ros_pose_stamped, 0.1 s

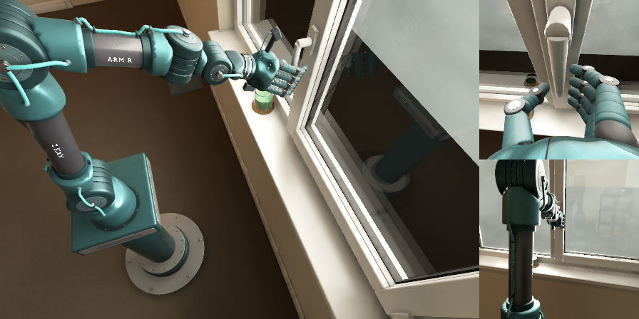R 666 56 349, 90 8 -43, 9 -100 0, 33, tips 0 -27 144, 35 24 146, 12 25 147, -12 24 147, -35 24 147. Camera 352 -446 851, 15 48 -86, 95 -32 -1
pose: {position: {x: 0.6661, y: 0.0561, z: 0.3495}, orientation: {x: -0.844, y: -0.037, z: -0.535, w: 0.022}}
gripper: {position: 0.0326}
thumb: {thumb_x: 0.0000, thumb_y: -0.0266, thumb_z: 0.1440}
index: {index_x: 0.0345, index_y: 0.0240, index_z: 0.1465}
middle: {middle_x: 0.0115, middle_y: 0.0246, middle_z: 0.1465}
ring: {ring_x: -0.0115, ring_y: 0.0240, ring_z: 0.1467}
little: {little_x: -0.0345, little_y: 0.0239, little_z: 0.1465}

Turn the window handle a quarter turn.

pose: {position: {x: 0.6711, y: 0.0564, z: 0.3470}, orientation: {x: -0.843, y: -0.037, z: -0.536, w: 0.022}}
gripper: {position: 0.0245}
thumb: {thumb_x: 0.0000, thumb_y: -0.0232, thumb_z: 0.1445}
index: {index_x: 0.0345, index_y: 0.0190, index_z: 0.1465}
middle: {middle_x: 0.0115, middle_y: 0.0196, middle_z: 0.1465}
ring: {ring_x: -0.0115, ring_y: 0.0190, ring_z: 0.1467}
little: {little_x: -0.0345, little_y: 0.0189, little_z: 0.1465}
